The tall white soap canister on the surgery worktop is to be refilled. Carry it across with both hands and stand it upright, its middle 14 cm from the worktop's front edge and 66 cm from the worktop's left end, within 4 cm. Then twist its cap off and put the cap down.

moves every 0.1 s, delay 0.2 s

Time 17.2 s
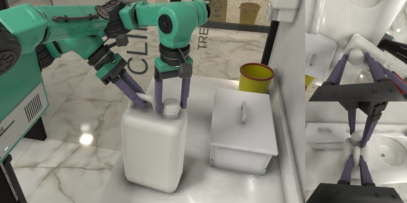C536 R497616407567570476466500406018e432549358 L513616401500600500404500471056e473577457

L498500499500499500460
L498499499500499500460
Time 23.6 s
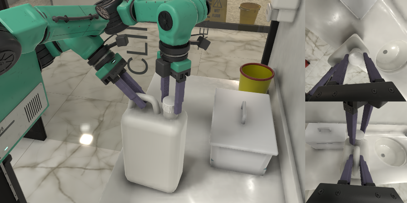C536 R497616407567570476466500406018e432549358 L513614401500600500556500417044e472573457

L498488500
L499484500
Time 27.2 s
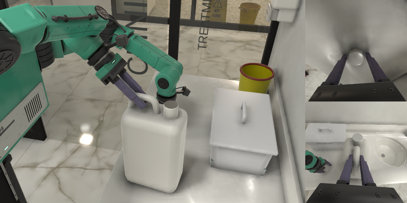C536 R497616407568570476466500406036e432549358 L513688457500600499556500417065e458600493

R499492499 L499489499
R499485499 L499479500501500499500
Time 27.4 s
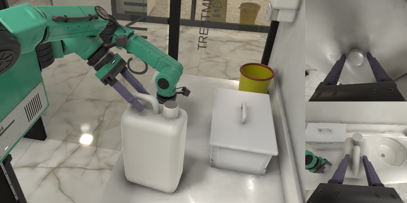C536 R497616407568570476466500406042e432549358 L514688457500600500556500417065e458600493

R498477499 L501471500501500493500
R498472499 L502467499501500487500
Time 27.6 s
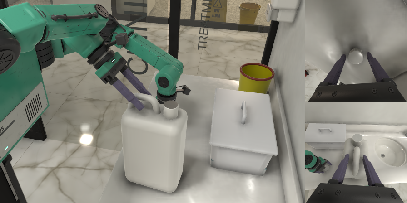C536 R497614407567570476466500406042e432549358 L514685457500600500556500417065e457599494

R498469499 L502466499501500484500
R498469499 L503465500502500483500
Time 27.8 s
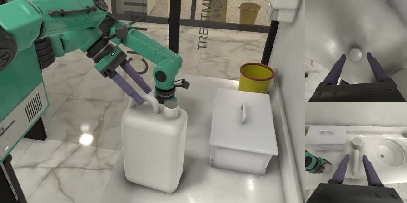C536 R497609407567570476466500406042e431548357 L514679457507600500556496417065e455598496

R499470499 L504465500502500483500
R500471499 L504467499502500484500
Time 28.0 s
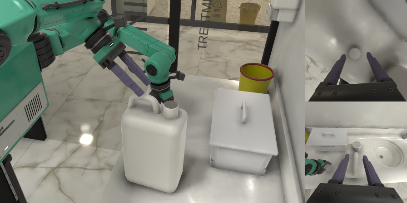C536 R497603407568570476466500406042e430547356 L515672457519598501555490417065e450596500

R500475499 L503472499501500486500
R498481499 L502479500501500489500
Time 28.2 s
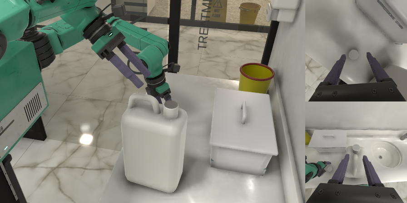C536 R497595407568570476466500406042e428546355 L516663457534594503553483417065e443596504

R498490499 L500488500501500494500
R499496499
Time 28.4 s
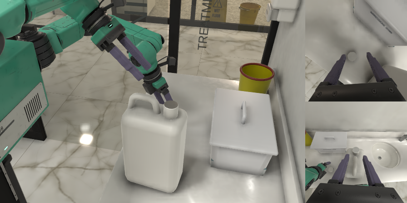C536 R497591407567570476466500406042e428545355 L517659457541591503552480417065e441596504

hold
hold
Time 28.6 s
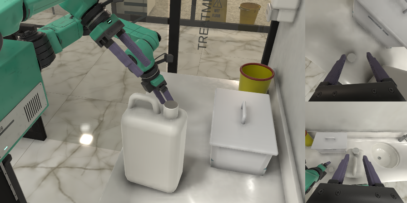C536 R497590407567570476466500406042e427545355 L517657457544590504551479417065e440596505

hold
hold
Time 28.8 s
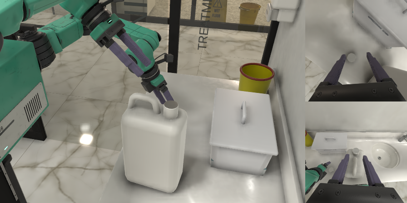C536 R497590407568570476466500406042e427545355 L517657457544590504551479417065e440596505

R497499499
hold
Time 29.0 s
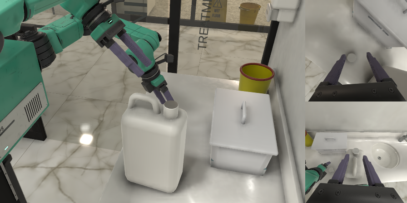C536 R497590407568570476466500406042e427545355 L517657457544590504551479417065e440596505

hold
L499499499
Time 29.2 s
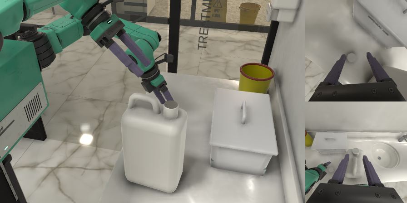C536 R497590407568570476466500406042e427545355 L517657457544590504551479417065e440596505

hold
hold
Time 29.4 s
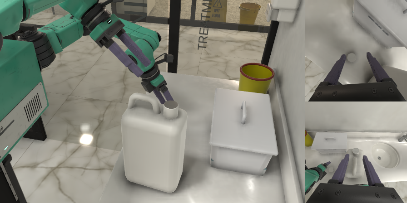C536 R497590407568570476466500406042e427545355 L517657457544590504551479417065e440596505

hold
hold
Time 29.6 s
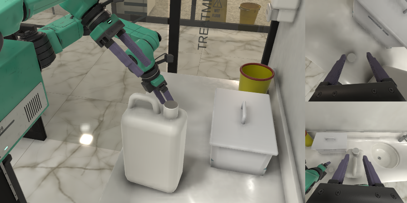C536 R497590407568570476466500406042e427545355 L517657457544590504551479417065e440596505

hold
hold
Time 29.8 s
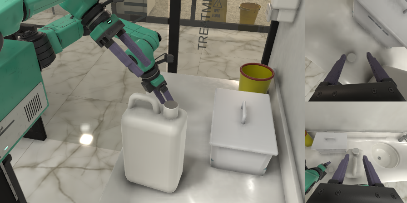C536 R497590407568570476466500406042e427545355 L517657457544590504551479417065e440596505

hold
hold
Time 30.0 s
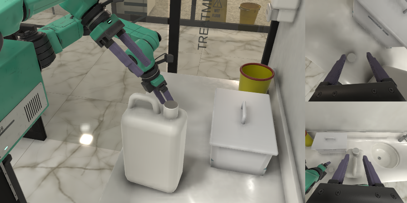C536 R497590407568570476466500406042e427545355 L517657457544590504551479417065e440596505

done
